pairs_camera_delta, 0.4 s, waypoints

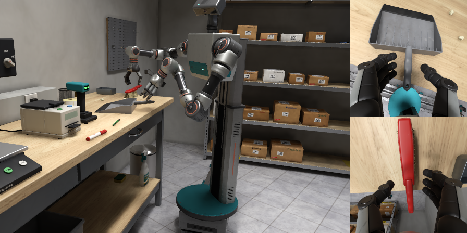R -314 -255 2228, -4 97 24, -97 -10 24, 63, tips 0 -42 145, 23 39 147, 0 39 147, -23 39 147. L -180 -136 1793, -64 71 29, 1 -37 93, 53, tips 0 36 145, 23 -34 147, 0 -34 147, -23 -34 147. Base. Camera 1306, 4 -97 -24

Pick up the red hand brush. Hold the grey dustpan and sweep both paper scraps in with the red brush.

R: position x=+0 y=+38 z=+9 rotation rx=-0.1 ry=+0.5 rz=+0.2 grip=-14 thumb thumb_x=+0 thumb_y=+8 thumb_z=+0 index index_x=+0 index_y=-8 index_z=+0 middle middle_x=+0 middle_y=-8 middle_z=+0 ring ring_x=+0 ring_y=-8 ring_z=+0 | L: position x=-1 y=+37 z=+15 grip=-15 thumb thumb_x=+0 thumb_y=-9 thumb_z=+0 index index_x=+0 index_y=+8 index_z=+0 middle middle_x=+0 middle_y=+8 middle_z=+0 ring ring_x=+0 ring_y=+8 ring_z=+0 | base forward=+0 left=+0 turn_left=+0.0
